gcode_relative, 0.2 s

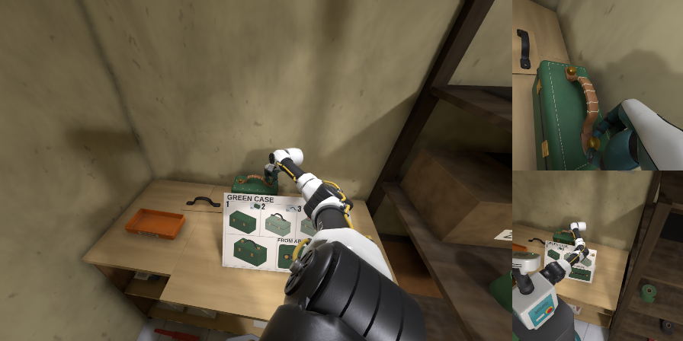R 407 -716 945, 0 0 -100, 95 -30 0, 5, tips 14 33 124, 16 61 126, 6 45 63, -10 42 56, -22 42 51. Base. Head -54 37. Camera 42 -79 1568, 47 -65 -60, -81 -58 0

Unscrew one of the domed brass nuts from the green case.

G91 G1 X-0.2 Y0.2 Z-0.6 A0.0 B0.0 C-8.8 S7.1
M100 (thumb) -0.6 -7.9 1.7
M100 (index) -0.7 9.2 2.0
